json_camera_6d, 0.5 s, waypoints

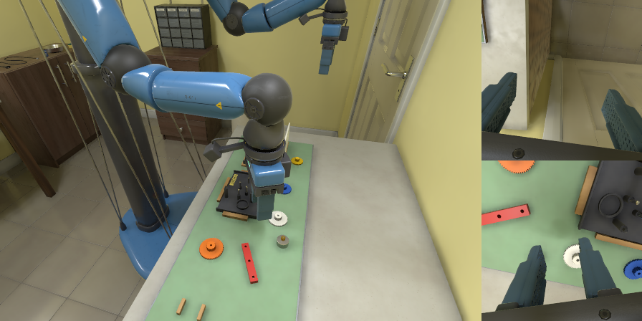R 42 89 506, 2 80 60, -17 -59 79, 38. L 275 -308 818, 2 80 60, 36 -57 74, 94. Base. Camera 1312, -2 -80 -60
{"right": {"position": [0.042, 0.089, 0.506], "rotation": [-0.985, 0.116, -0.126, -0.170, -0.591, 0.788], "gripper": 0.038}, "left": {"position": [0.275, -0.308, 0.818], "rotation": [-0.933, -0.203, 0.296, 0.358, -0.567, 0.742], "gripper": 0.094}, "base": [0.000, 0.000, 0.000]}

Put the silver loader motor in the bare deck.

{"right": {"position": [0.076, 0.133, 0.483], "rotation": [-0.875, 0.303, -0.379, -0.485, -0.520, 0.704], "gripper": 0.038}, "left": {"position": [0.276, -0.308, 0.819], "rotation": [-0.933, -0.203, 0.296, 0.358, -0.567, 0.742], "gripper": 0.094}, "base": [0.000, 0.000, 0.000]}
